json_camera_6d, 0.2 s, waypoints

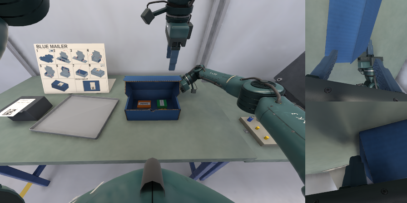R 89 -56 618, -81 51 29, 9 60 -79, 0. L 66 -152 376, -1 61 79, -1 -79 61, 71. Base. Head 0 41. Camera 407, 0 -75 -66
{"right": {"position": [0.089, -0.056, 0.618], "rotation": [0.579, 0.613, 0.538, 0.094, 0.605, -0.791], "gripper": 0.000}, "left": {"position": [0.066, -0.152, 0.376], "rotation": [-1.000, 0.006, -0.013, -0.013, -0.791, 0.611], "gripper": 0.071}, "base": [0.000, 0.000, 0.000], "head": [-0.001, 0.720]}

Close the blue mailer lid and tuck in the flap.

{"right": {"position": [0.085, -0.054, 0.617], "rotation": [0.579, 0.610, 0.541, 0.103, 0.604, -0.790], "gripper": 0.000}, "left": {"position": [0.066, -0.138, 0.382], "rotation": [-1.000, 0.006, -0.013, -0.013, -0.791, 0.611], "gripper": 0.071}, "base": [0.000, 0.000, 0.000], "head": [-0.003, 0.720]}
